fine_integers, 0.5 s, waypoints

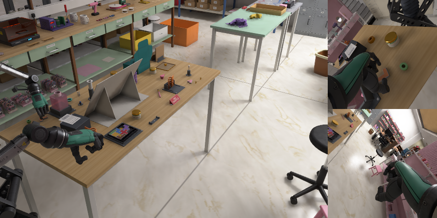R 498 -283 340, 33 -4 -94, 84 47 27, 24, tips 16 20 106, 17 74 108, 6 43 74, -10 40 66, -22 39 60. L 190 522 23, -1 0 -100, -31 95 0, 28, tips 16 -17 107, 16 -76 108, 6 -44 74, -10 -40 66, -21 -39 60. Base. Camera 541 -1084 1004, 20 82 -53, 97 -24 0
49771,-28256,34005,14620,24246,1967,2404,1635,1952,10632,1666,7382,10816,645,4331,7385,-999,4004,6609,-2169,3889,5986,19013,52234,2304,4847,-30950,34,2782,1606,-1727,10697,1628,-7646,10777,643,-4371,7411,-976,-3990,6578,-2103,-3942,5991,0,0,0

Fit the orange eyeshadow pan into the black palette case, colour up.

49769,-28263,34003,14621,24248,1968,2447,1649,1912,10634,1664,7387,10811,647,4331,7395,-999,4003,6613,-2150,3891,5996,18940,52153,-317,5459,-30835,36,2807,1599,-1708,10702,1627,-7658,10782,644,-4383,7345,-984,-4056,6480,-2171,-3949,5948,-2,18,1
